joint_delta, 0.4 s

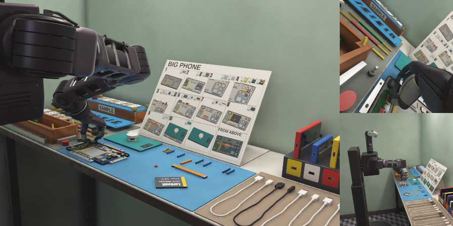R joints 81 -14 -114 86 46 -81 115, 426 189 9, 0 0 -100, 100 -2 0, 8, tips 15 24 91, 15 52 92, 5 38 54, -9 35 48, -18 34 44. Torso joints 641. Base. Camera -247 -711 387, 74 63 -24, 65 -76 3

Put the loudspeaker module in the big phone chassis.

R488510509501483504478492t500505498i501495498m500500500r500500500l500499501 B500500500
